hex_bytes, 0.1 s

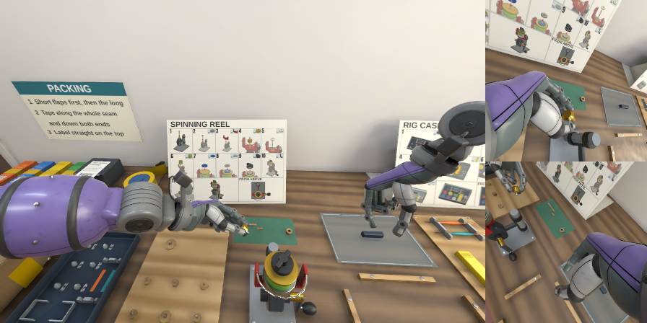R 294 327 244, -2 85 -53, -48 46 75, 15, tips 16 25 124, 15 68 125, 7 43 74, -10 40 66. L -3 379 275, 85 47 -24, 0 -47 -88, 13, tips 15 -32 124, 24 -61 126, 6 -60 125, -10 -42 56. Base. Head 3 34. Camera 514, 0 56 83, 100 0 0

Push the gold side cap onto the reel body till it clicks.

800800800800800800D7580080080080080080080080080080080080077787C7E17E990A700FFC800800800800800800800800800800800800800800800800800
